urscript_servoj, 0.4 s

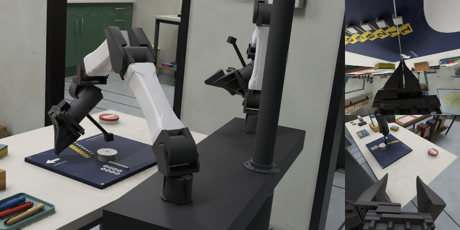R joints -73 -1 136 82 42 54, 238 -364 980, 59 61 -53, 64 -75 -15, 75. L joints 34 54 67 60 135 91, 501 114 816, 38 60 -70, -84 55 1, 1. Camera -329 1274 1330, 38 -89 -26, -91 -41 8
servoj([-1.2656, -0.0140, 2.3697, 1.4335, 0.7311, 0.9510]) # right
rq_move(0) # right
servoj([0.5882, 0.9389, 1.1740, 1.0450, 2.3601, 1.5815]) # left
rq_move(251) # left

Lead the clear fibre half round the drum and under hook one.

servoj([0.5881, 0.9421, 1.1650, 1.0449, 2.3540, 1.5764]) # left
rq_move(129) # left
